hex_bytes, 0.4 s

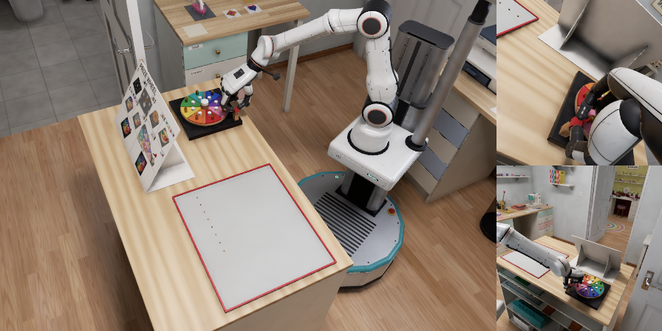R 3 1196 1341, -4 100 -2, -91 -4 -41, 3, tips 26 48 155, 27 81 157, 10 64 89, -14 61 79, -31 60 72. Base. Camera 1267, 4 75 66, 100 -5 0

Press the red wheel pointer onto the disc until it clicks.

8017FB833800800800FFF800800800800800800800800800800800800800800800800800800
